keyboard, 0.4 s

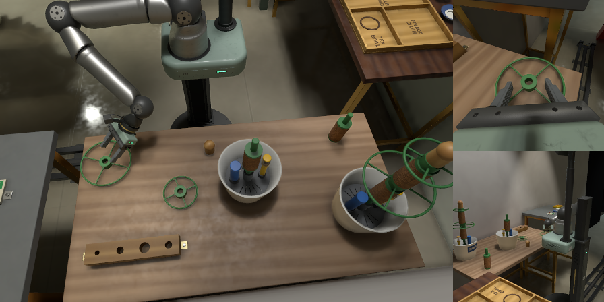R -422 919 458, -64 61 -46, -58 0 81, 67. Camera 980, 1 89 45, 100 -1 0

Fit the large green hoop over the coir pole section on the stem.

> a4 f8 s3
